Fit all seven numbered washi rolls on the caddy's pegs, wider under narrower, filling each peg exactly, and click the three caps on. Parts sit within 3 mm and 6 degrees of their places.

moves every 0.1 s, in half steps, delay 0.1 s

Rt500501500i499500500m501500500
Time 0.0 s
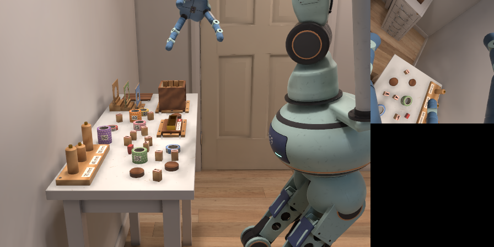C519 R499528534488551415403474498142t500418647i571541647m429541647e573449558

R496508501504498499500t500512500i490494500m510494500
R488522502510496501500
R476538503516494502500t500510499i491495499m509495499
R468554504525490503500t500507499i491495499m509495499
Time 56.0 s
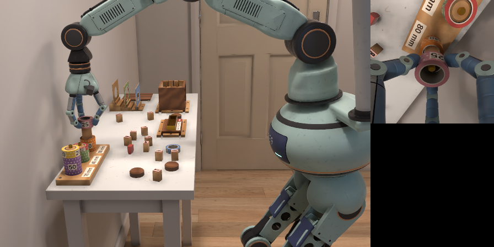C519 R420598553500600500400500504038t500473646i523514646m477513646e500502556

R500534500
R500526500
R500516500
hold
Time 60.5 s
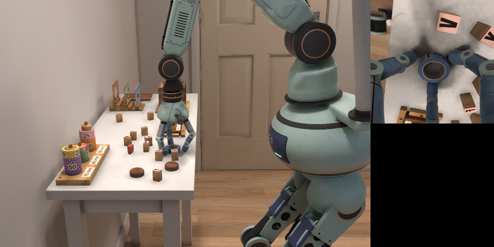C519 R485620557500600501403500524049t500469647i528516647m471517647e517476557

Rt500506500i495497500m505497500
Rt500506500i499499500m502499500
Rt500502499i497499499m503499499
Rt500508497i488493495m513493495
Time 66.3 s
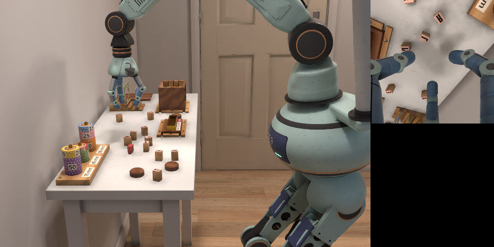C519 R449592590500600500401500513054t500465646i530517647m470518647e517477572

R564508586500506500500
R564506586500508500500
R567506588502506498500
R567508588502506498500
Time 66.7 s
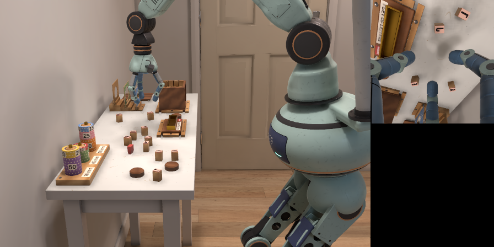C519 R463593609499600500401500517054t500465646i530517647m470518647e523474581

R564508586502506500500
R564508586500506500500
R566508586500506498500
R564512584502506498500
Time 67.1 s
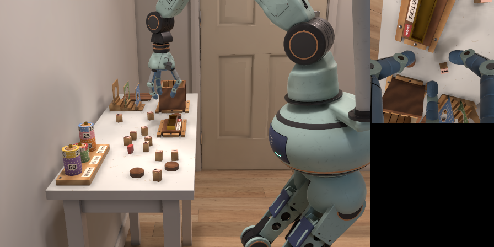C519 R478595628500600499402500522054t500465646i530517647m470518647e528473590

R552532570502506500500
R537552551
R520566530
R505564507
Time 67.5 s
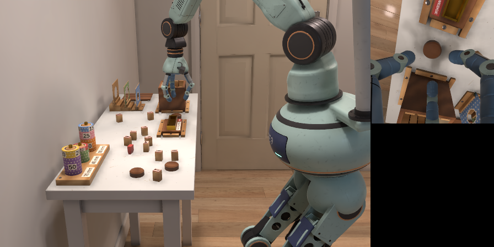C519 R486605640500600499403500524054t500465646i530517647m470518647e527478599

R500554500
R500540498
R500520500
hold
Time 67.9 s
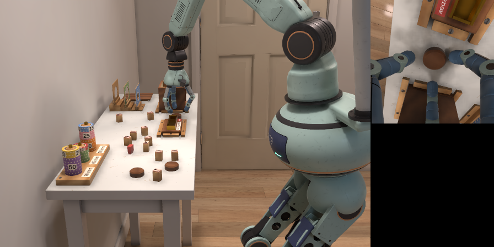C519 R486614640500600500403500524054t500465646i530517647m470518647e524483601

hold
hold
R498518498
R496534499
R498532500
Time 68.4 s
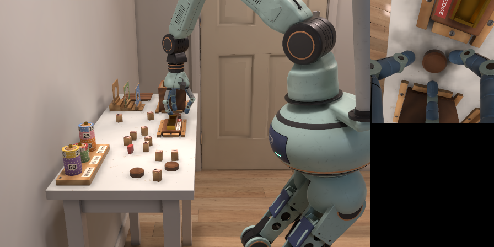C519 R486616640500600500403500524054t500465646i530517647m470518647e523484602

R500520500
R500510500
hold
hold
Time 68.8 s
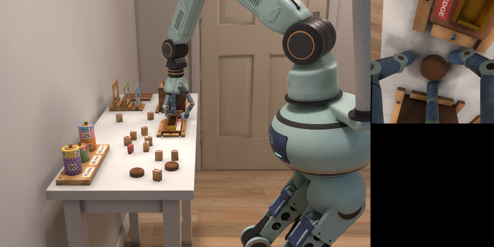C519 R486620640499600500403499524054t500465646i530517647m470517647e521487603

R500504500t500504501i495498500m505497500
hold
Rt500504500
Rt500506500i495498500m505497500
Ri496497500m505497500
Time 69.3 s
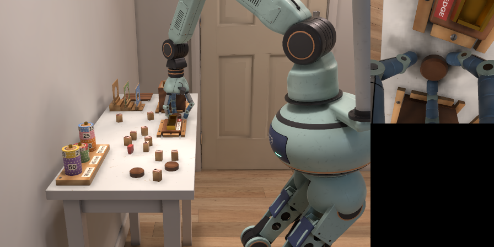C519 R486620640500600500403500524044t500469647i526515647m474515647e521487603

Rt500505500i496497500
Rt500506500i496497500m502499500
Rt500506500i500501500m501500500
Rt500501500i498500500m502500500
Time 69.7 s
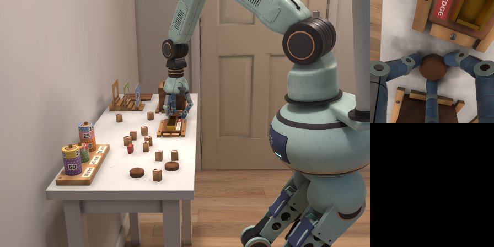C519 R486620640499600500403499524038t500475647i524513647m476513647e521487603

Rt500504498i493496497m508496497
Rt500507497i488492495m513492495
Rt500511495i484491493m516491493
hold
Ri485493494
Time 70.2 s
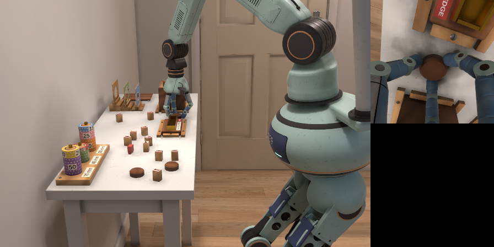C519 R486620640500600500403500524034t500477646i523512646m477513646e521487603

hold
Rt500509496
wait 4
R502496500
R502484500i485494494
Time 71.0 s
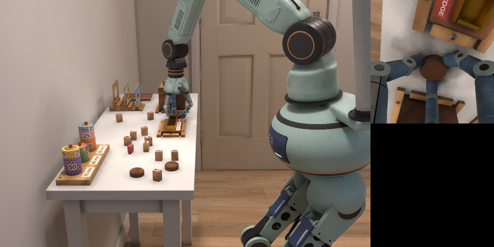C519 R486620640499600500403499524034t500477646i523512646m477513646e521487603

R500464500
R500442500
R492430489
R478428473
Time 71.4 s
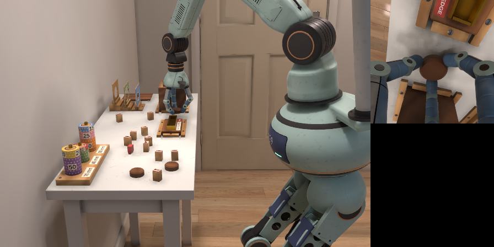C519 R486611640499600500403499524034t500477646i523512646m477512646e525480599

R461438451500498498500
R448464432500494498500
R441482421500494500500
R438488416498494500500
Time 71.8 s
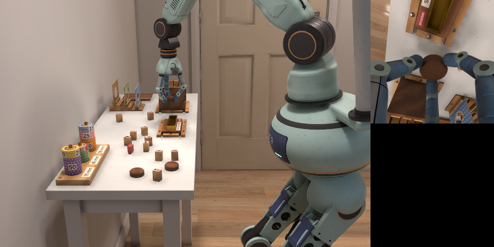C519 R477600628500600500402500521034t500477646i523512646m477512646e525475589

R438488418498494500500
R438486420500494500500
R438486418500494500500
R438486416498494502500t500509497i484495494m515493494
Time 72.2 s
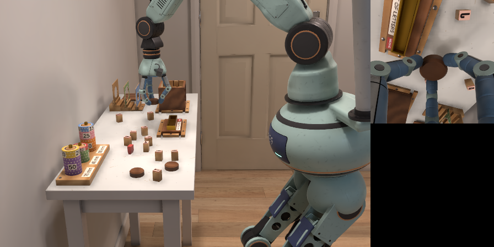C519 R463597610501600501401500517034t500477646i523512646m477512646e520476580

R438488418498494502500
R438488420498494500500
R438488420500494500500
R438488418500494500500
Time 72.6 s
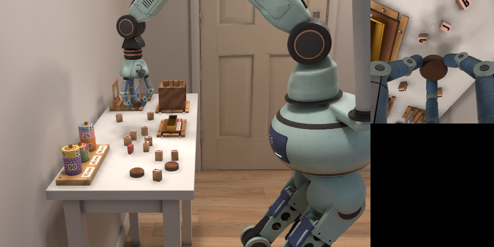C519 R450594592500600500401500513034t500477646i522513646m477513647e516479572

R438488416498494500500
R440488417498494500500
R438488418500494502500
R438490418500494502500
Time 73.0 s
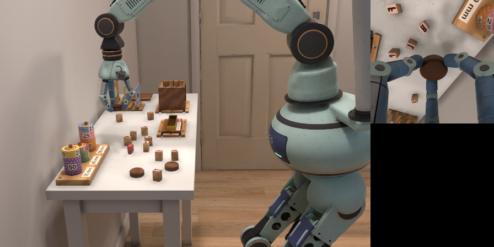C519 R437591573501600500400501508034t500477646i522513646m477513647e510485564

R440492419498494500500
R448498428498494500500
R458504445
R470506462
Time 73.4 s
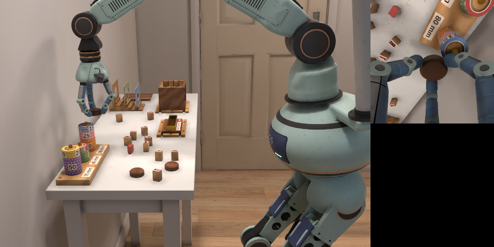C519 R426590558501600500400501505034t500477646i522513646m477513647e505492559

R483504478i485493494m516494493
R493502491
hold
hold
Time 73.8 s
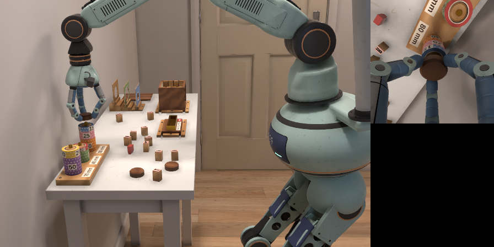C519 R421591553500600500400500504034t500477646i522513646m477513646e502497556

R500506500t500514494i477489489m524488488
R498514500t500520490i471485483m530484482
R498516500i470485482m531484481
R500514500t500520490
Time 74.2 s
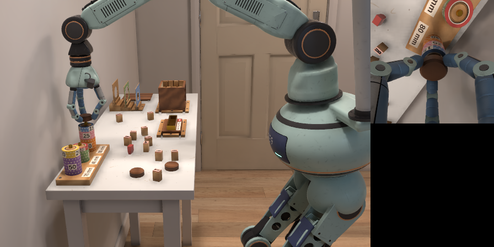C519 R421593553500600500400500504033t500478646i522512646m477513646e502498556

R500512500
R500510500
R500512500
R500514500
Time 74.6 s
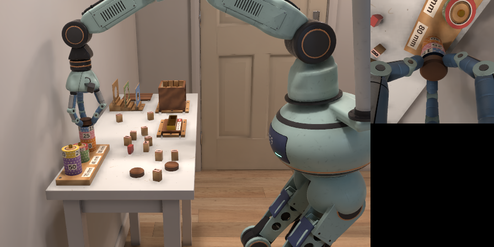C519 R421595553500600500400500504033t500478645i522512646m477513646e501499556

R500516500
R500520500i470487483m530485482
hold
Rt500521489i472485483m529484483
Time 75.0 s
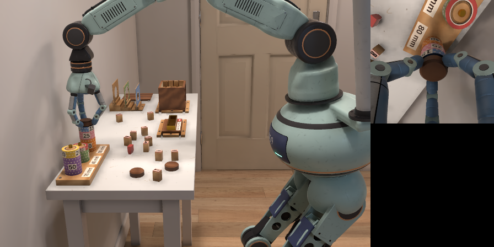C519 R421596553499600500400499504033t500478645i522511645m478513645e501499556

R500514500
R500508500
R500500500
R500494500
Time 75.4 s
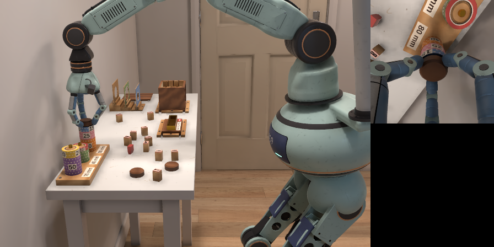C519 R421596553500600500400500504032t500478645i522511645m477512646e501499556

R500494500
R500494500500498500500
hold
hold
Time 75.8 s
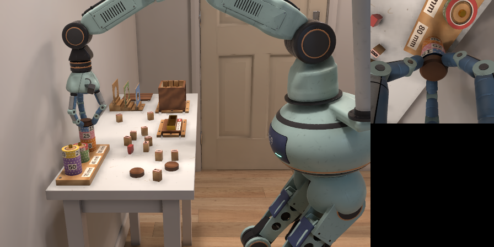C519 R421595553500600500400500504033t500478645i522510645m477512646e501499556

Rt500511495i484493493m516491493
Rt500501500i499500500m501500500
Rt500498500i502501500m498501500
Rt500496500i503502500m497502500
Rt500489500i508506500m492505500
Rt500485500i510508500m490507500
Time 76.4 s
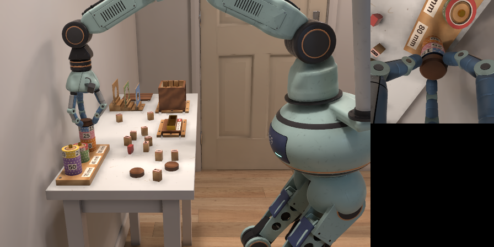C519 R421595553500600500400500503040t500474646i525512646m474514646e501498556

Rt500489500i507506500m493505500
Rt500495500m497502500
Ri501501501
hold
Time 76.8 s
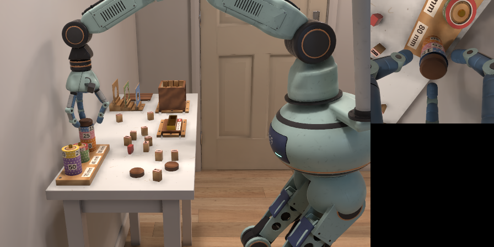C519 R421595553500600500400500503062t500461646i534519646m466519647e501498556

R502490500i500501500
R508472497
R527464488500498500500
R555472476500492500500
R576486467500486500500
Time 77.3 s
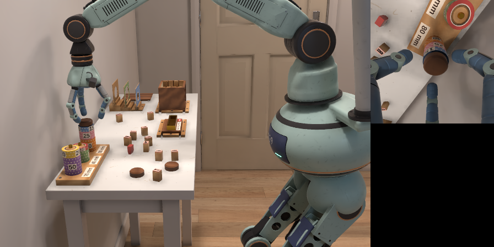C519 R425589551500600500400500502062t500461646i533520646m466519647e506490555

R590498461500482498500
R594512461500478498500
R592524461500478498500
R592530461500480498500
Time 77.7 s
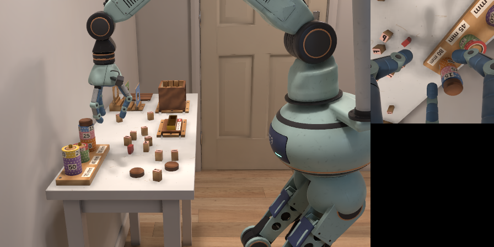C519 R445590543500600500401500487062t500461646i533520646m466519647e517477551

R588532462500480500500
R590534461500480500500
R590534461500480498500
R590532461500480498500
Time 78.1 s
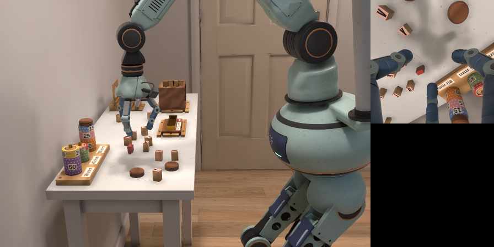C519 R464598535499600500404499473062t500461646i533520646m466519647e524471547

R590534461500480498500
R578540467500482498500
R561548475500488498500
R536548485498494500500
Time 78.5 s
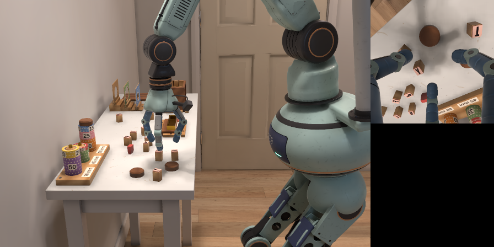C519 R482606527500600501409500459062t500461646i533520646m466519647e526471543

R515542494
R506528499
hold
R500502500
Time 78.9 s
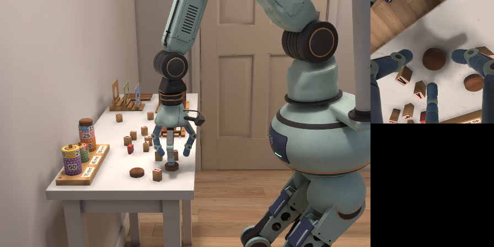C519 R486614526500600500409500458062t500461646i533520646m466519647e523474541

hold
hold
R496518501t500504500i496498500m504498500
R496534501
